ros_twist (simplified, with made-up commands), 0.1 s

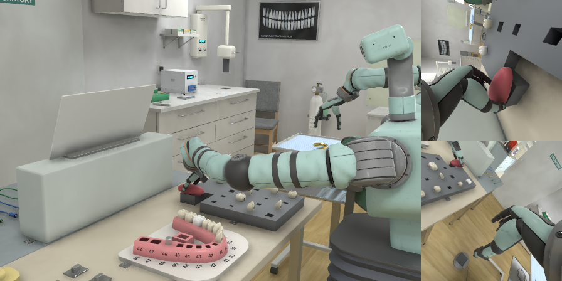R 349 -369 246, -1 -1 -100, 99 11 -1, 48, tips 13 -2 104, 13 80 105, 5 37 62. L 695 22 52, 51 0 -86, 0 100 0, 29, tips 11 -11 104, 13 -68 105, 5 -37 59. Base. Camera -104 1231 556, 50 -84 -23, -86 -52 2

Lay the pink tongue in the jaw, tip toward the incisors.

right_twist: {linear: {x: 0.003, y: 0.000, z: -0.001}, angular: {x: 0.00, y: 0.00, z: 0.00}}
right_gripper: {position: 0.048}
right_thumb: {thumb_x: 0.000, thumb_y: 0.000, thumb_z: 0.000}
right_index: {index_x: 0.000, index_y: 0.000, index_z: 0.000}
right_middle: {middle_x: 0.000, middle_y: 0.000, middle_z: 0.000}
left_twist: {linear: {x: 0.005, y: -0.003, z: 0.031}, angular: {x: 0.00, y: 0.00, z: 0.00}}
left_gripper: {position: 0.014}
left_thumb: {thumb_x: 0.000, thumb_y: 0.000, thumb_z: 0.000}
left_index: {index_x: 0.000, index_y: 0.000, index_z: 0.000}
left_middle: {middle_x: 0.000, middle_y: 0.000, middle_z: 0.000}
cmd_vel: {linear: {x: 0.000, y: 0.000}, angular: {z: 0.00}}
